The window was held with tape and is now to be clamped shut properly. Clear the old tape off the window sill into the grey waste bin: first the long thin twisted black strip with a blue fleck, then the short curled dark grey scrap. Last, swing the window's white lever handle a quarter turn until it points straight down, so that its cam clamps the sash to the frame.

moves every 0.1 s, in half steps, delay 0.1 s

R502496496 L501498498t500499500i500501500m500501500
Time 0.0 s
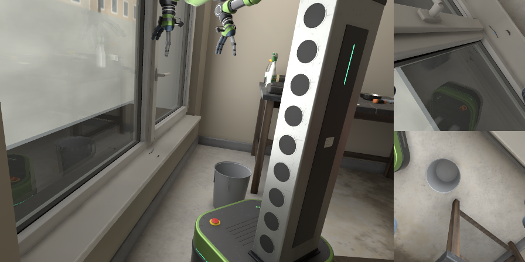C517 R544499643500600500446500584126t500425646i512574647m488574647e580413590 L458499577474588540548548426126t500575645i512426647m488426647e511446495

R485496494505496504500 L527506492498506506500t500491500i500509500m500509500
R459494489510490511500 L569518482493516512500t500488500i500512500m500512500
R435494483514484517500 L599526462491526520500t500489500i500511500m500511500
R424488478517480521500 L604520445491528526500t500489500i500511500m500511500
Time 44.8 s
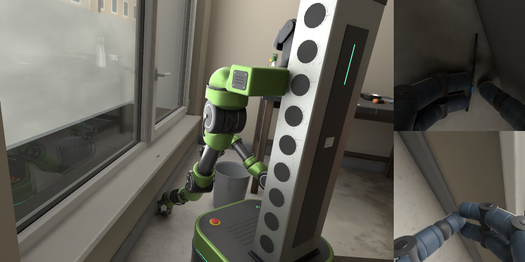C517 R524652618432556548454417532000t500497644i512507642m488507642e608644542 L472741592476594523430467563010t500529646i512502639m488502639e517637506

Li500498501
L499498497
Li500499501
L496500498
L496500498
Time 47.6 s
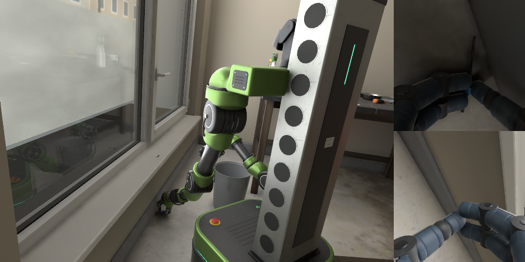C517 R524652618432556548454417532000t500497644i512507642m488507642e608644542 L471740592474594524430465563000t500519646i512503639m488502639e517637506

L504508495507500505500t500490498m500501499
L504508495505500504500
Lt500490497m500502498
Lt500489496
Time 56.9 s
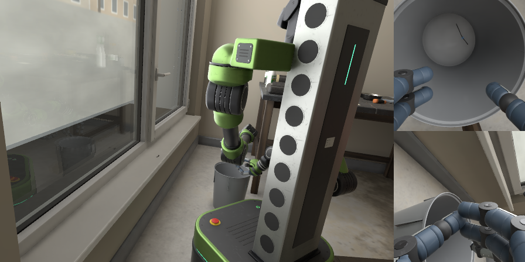C517 R574648584436531570501409542000t500497644i512507642m488507642e648608475 L575656625494599513458486590054t500536645i512465646m488465647e553606523

R500490500
hold
L500496500
hold
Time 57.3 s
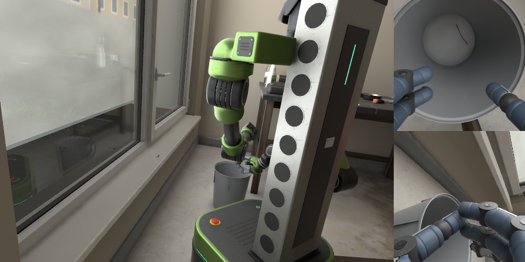C517 R574647584436531570502409542000t500497644i512507642m488507642e647604475 L575654625494599513458486590054t500536645i512465646m488465647e553602523

hold
Rt500488502i500508505m500508505 L482504497500498500500
Rt500484501i500516505m500516505 L462512492498494499500
R501498498t500473502i500523504m500524504 L442522488498490499500
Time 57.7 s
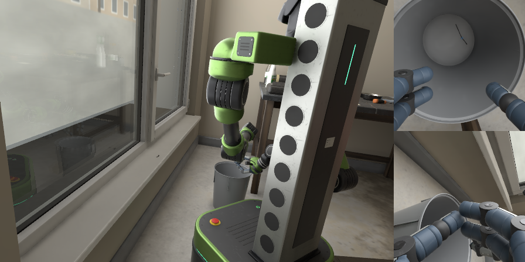C517 R574646584436531570501409542000t500496644i512508643m488508643e647604475 L575654625494599513458486589054t500536645i512465646m488465647e553603523

Rt500472500i500525501m500525501 L433526484499488497500
Rt500470500i500527500m500527500 L422530479499488497500
Rt500470500i500529500m500528500 L414530476497486497500
Rt500473500i500527500m500526500 L408534471497484497500
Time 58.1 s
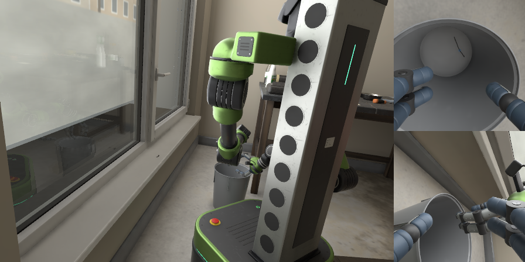C517 R574646584436531570502409542065t500459646i512540647m488540647e647604475 L562659622495599511451488586054t500536645i512465646m488465647e547606519

Rt500472499i500529499m500529499 L404534465497484497500
Rt500482500i500519499m500520499 L400536459497482497500
R499498497i500511499m500512499 L396536453497482497500
Rt500496500 L394538448497480497500
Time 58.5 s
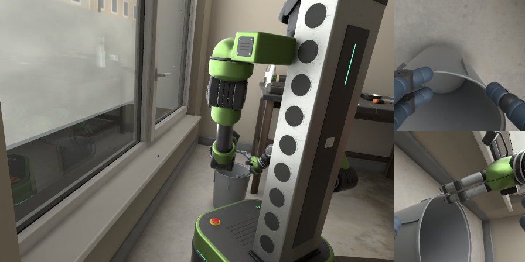C517 R574646584436531570501409542126t500428646i512572647m488572647e647604475 L546665616496600509443491581054t500536645i512465646m488465647e540611514

L393538441498480495500
R487494501501494498500 L393536434498478495500
R470488504503488499500 L396534429498478495500
R449482508503480497500 L399532421498478495500
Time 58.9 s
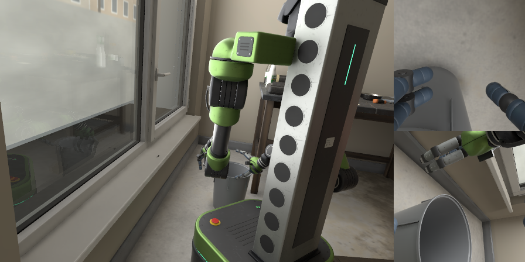C517 R573646584435531569500409542126t500425646i512574647m488574646e648604475 L527672606499600507433494574054t500536645i512465646m488465647e533616505

R433478508504474495500 L403532417498478495500
R418476508505470493500 L407530412497476497500
R406476505506466492500 L412528407497476497500
R396476503506464492500 L418524403498476495500
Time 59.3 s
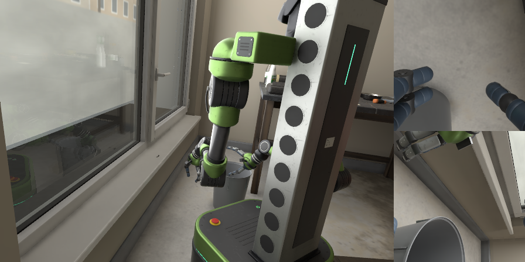C517 R561643585426532559492408539126t500425646i512574647m488574646e649610485 L511678592501600506423497564054t500536645i512465646m488465647e529621493

R389476500507464490500 L425522402500476496500
R381478499507464490500 L432518401500478496500
R375480496507466488500 L438516401500478496500
R372482493506468487500 L445514400498478495500
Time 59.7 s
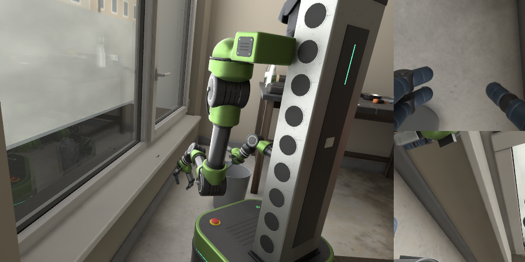C517 R541639585417534544479408532126t500425646i512574647m488574646e644618503 L498681575503600506415500553054t500536645i512465646m488465647e527623480

R371484492505470485500 L451512402498478495500
R369486491505472485500 L459508404500478496500
R368488493505474485500 L464504406500478496500
R371490492505478485500 L472502409500480496500
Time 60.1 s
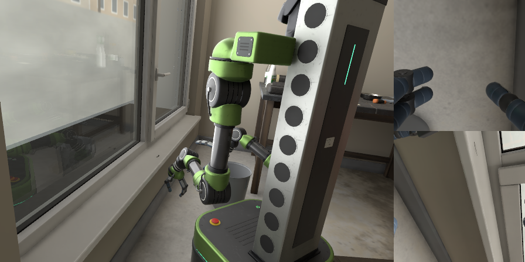C517 R522637584414540532467409525126t500425646i512574647m488574646e630624521 L491683560506600506410503543054t500536645i512465646m488465647e529624467

R372490493503480484500 L476500414500482496500
R378492495503484482500 L480500420500482496500
R382492495502486481500 L485498424500482496500
R392492497502488481500 L491498431500484496500
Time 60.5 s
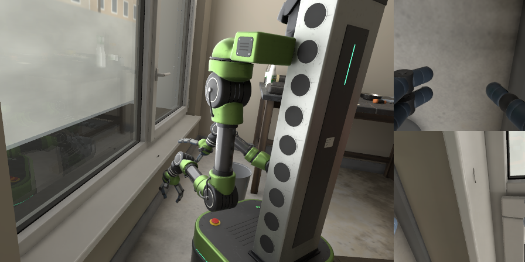C517 R499636582415547522456412518126t500425646i512574647m488574646e610623534 L486684545508599507405506532054t500536645i512465646m488465647e534624457

R400492498501490483500 L495496437499486497500
R412492501503494484500 L496496444501488498500
R422492503502496486500 L497494451501488498500
R436492503501496487500 L498494464
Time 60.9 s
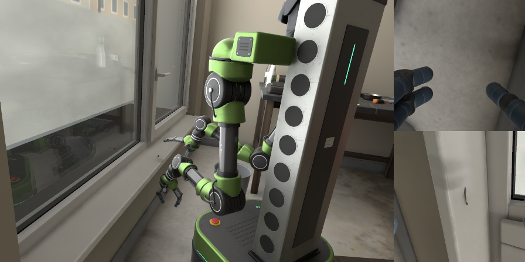C517 R482635582419556518446417515126t500425646i512574647m488574646e591618541 L485683534510599508403508523054t500536645i512465646m488465647e539622451

R448494504500496489500 L500496474498494499500
R469496502
L501500494500498500500
hold
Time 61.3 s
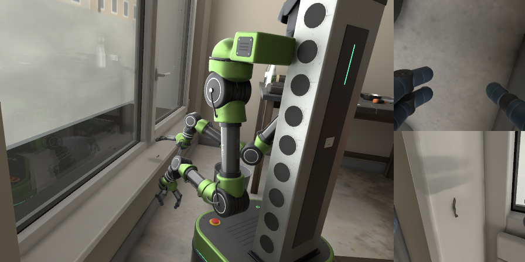C517 R472635583423562516440421513126t500425646i512574647m488574646e580613544 L484683529510599508402509519054t500536645i512465646m488465647e541621448

hold
hold
R505536509498508495500
R511572516498516490500
R514596519498518488500
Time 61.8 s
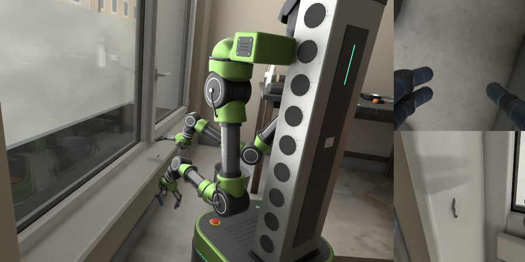C517 R472636583423562517439422513126t500425646i512574647m488574646e580612545 L484683529510599509402509519054t500536645i512465646m488465647e542621448

R512592514500514491500
R508574508500510496500
R504556502
R502540501
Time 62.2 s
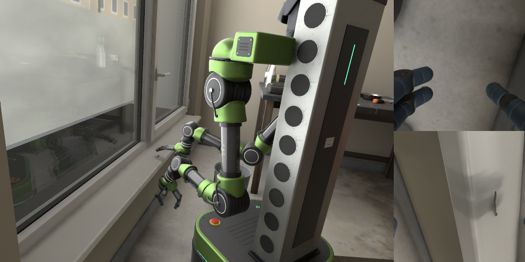C517 R473652586429567523436425520126t500425646i512574647m488574646e581613544 L484683529510599509402509519054t500536645i512465646m488465647e542621448

R500526500
R500518500
R501512498
hold
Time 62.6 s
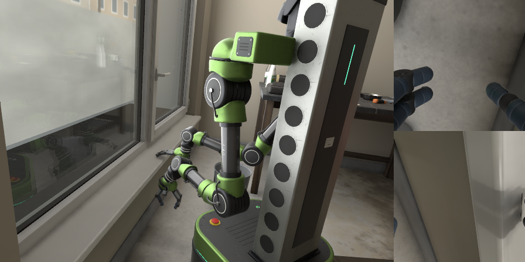C517 R473658586429567524437425521126t500425646i512574647m488574646e581613544 L484683529510599509402509519054t500536645i512465646m488465647e542621448

hold
hold
Rm500498501
R502500501
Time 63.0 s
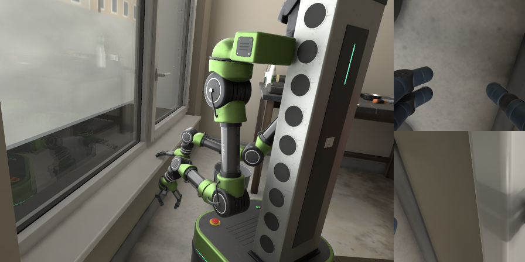C517 R473658586429566524437425521126t500425646i512575646m488576646e582613544 L484683529510599509402509519054t500536645i512465646m488465647e542621448

hold
Ri500498501m500497502
hold
R508500497m500496502
R515500496498502499500m500495501
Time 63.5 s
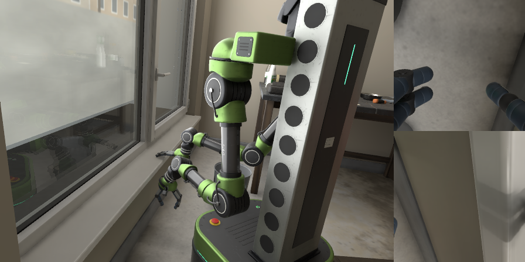C517 R473658586429566524437425521126t500425646i512575646m488576646e582614544 L484683529510599509402509519054t500536645i512465646m488465647e542621448

R522500494i500497501
R525500493498504499500m500495501
R527500492
R527500492501504498500m500495502
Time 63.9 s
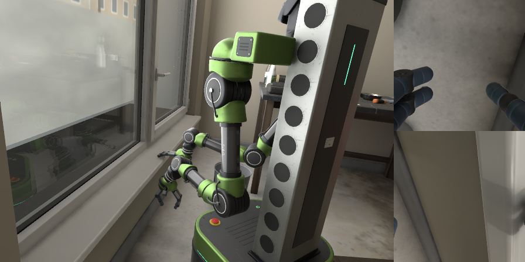C517 R476658585429567524437425522126t500425646i512574646m488575646e584615543 L484683529510599509402509519054t500536645i512465646m488465647e542621448

R519496495
R508490497501500498500i500497501
R494482504499494497500m500495502
R481474509497488492500
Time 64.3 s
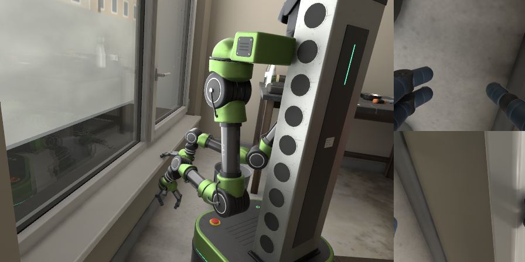C517 R480658584430567525437426522126t500425646i512574647m488574647e587616541 L484683529510599509402509519054t500536645i512465646m488465647e542621448

R469468517497482488500i500501500m500498501
R463466519496478485500m500502499
R472474514m500504499
R486486507498490495500
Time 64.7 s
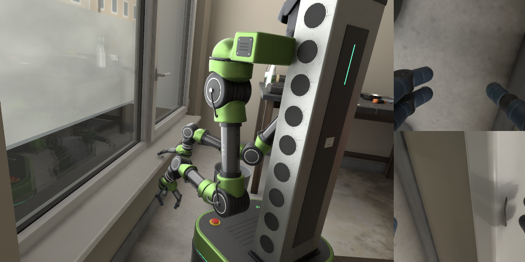C517 R475654586432571518431430518126t500425646i512573647m488571648e580612545 L484683529510599509402509519054t500536645i512465646m488465647e542621448

hold
hold
hold
Rt500498498i500502498m500503498
Rt500500499
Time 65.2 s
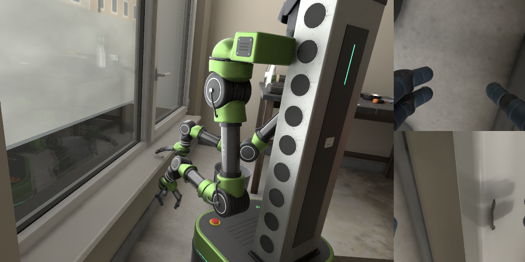C517 R474652587433573514428432515126t500425646i512574647m488574647e577610547 L484683529510599509402509519054t500536645i512465646m488465647e542621448

Rt500516505i500501498m500502498
Rt500516505i500498500m500499500
Rt500517505i500496501m500497501
Rt500517503i500495501m500497501
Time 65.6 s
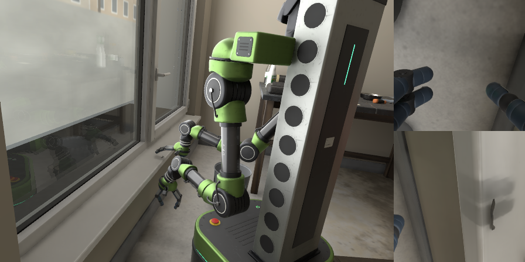C517 R474652587433573514428432515123t500436649i512574645m488576645e577610547 L484683529510599509402509519054t500536645i512465646m488465647e542621448

Rt500517502
Rt500517501i500496500m500498500
Rt500517500i500496500m500498500
Rt500517499i500496500m500497500
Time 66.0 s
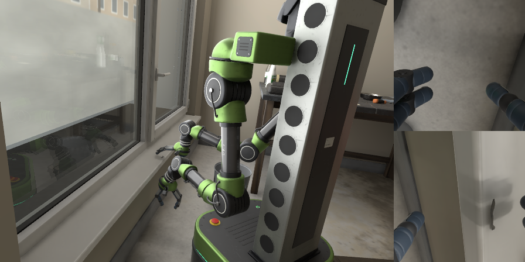C517 R474652587433573514429432515099t500455652i512569646m488573646e577610547 L484683529510599509402509519054t500536645i512465646m488465647e542621448

Rt500517498i500495500m500497500
Rt500516497i500495500m500496500
Rt500516496i500495500m500496500
Rt500516495i500494500m500496500
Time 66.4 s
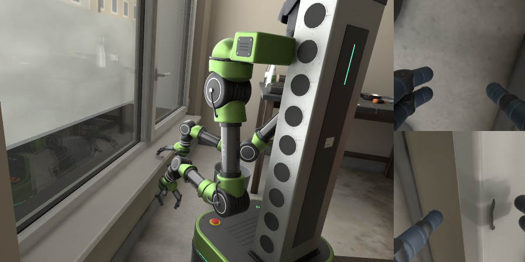C517 R474652587433573514429432515073t500476650i512562646m488569646e577610547 L484683529510599509402509519054t500536645i512465646m488465647e542621448

Rt500515495i500489502m500488503
Rt500511495i500489501m500488502
Ri500489501m500488502
Ri500489500m500488501
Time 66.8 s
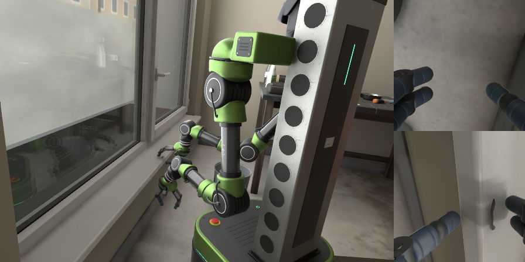C517 R474652587433573514429432515045t500494644i512553648m488559648e577610547 L484683529510599509402509519054t500536645i512465646m488465647e542621448

Ri500490501m500488501
Ri500491500m500488500
R502498501i500490500m500489500
Ri500489499m500489499
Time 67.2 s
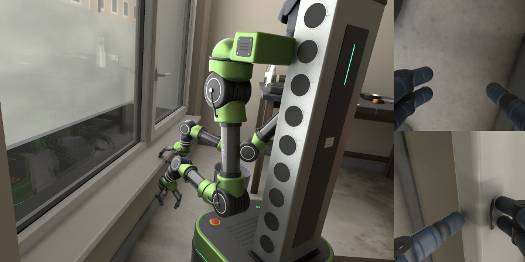C517 R473652587433573514429432515032t500497643i512544648m488546649e577610547 L484683529510599509402509519054t500536645i512465646m488465647e542621448

Rm500489499
Rm500489499
Ri500493500m500489499
Rm500489499
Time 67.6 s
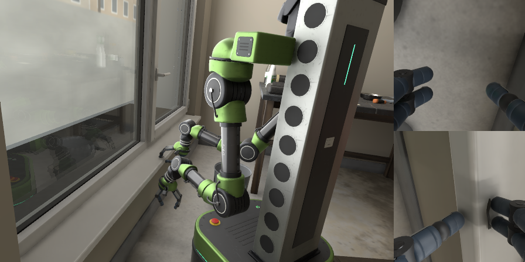C517 R473651587433573514429431515027t500496643i512540648m488541648e577610547 L484683529510599509402509519054t500536645i512465646m488465647e542621448

Rt500501501
hold
hold
R503504499
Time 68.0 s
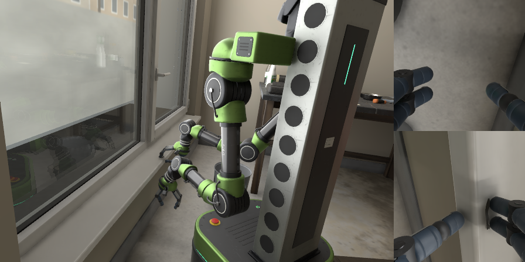C517 R473651587433572514429431515026t500496643i512539648m488539648e577610547 L484683529510599509402509519054t500536645i512465646m488465647e542621448

Rt500500499
R503502499t500500498
Rt500501497
R504500500
Rt500502498
